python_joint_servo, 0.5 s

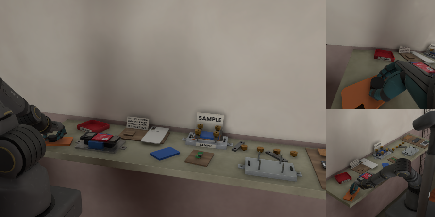R joints 89 -35 117 132 16 -11 76, 472 183 24, 37 43 -82, 80 -60 5, 30, tips 13 15 104, 17 60 105, 4 57 105. Torso joints 537. Base. Camera -526 -501 512, 93 23 -30, 24 -97 2
arm.servo_j([1.545, -0.617, 2.037, 2.312, 0.284, -0.187, 1.322])
arm.gripper.move(0.030)
arm.move_thumb(0.013, 0.015, 0.104)
arm.move_index(0.017, 0.060, 0.105)
arm.move_middle(0.004, 0.057, 0.105)
torso.move(0.537)
base.move(0.000, 0.000, 0.000)

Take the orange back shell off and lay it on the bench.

arm.servo_j([1.456, -0.664, 1.968, 2.306, 0.348, -0.124, 1.340])
arm.gripper.move(0.052)
arm.move_thumb(0.013, 0.008, 0.104)
arm.move_index(0.017, 0.069, 0.105)
arm.move_middle(0.004, 0.076, 0.105)
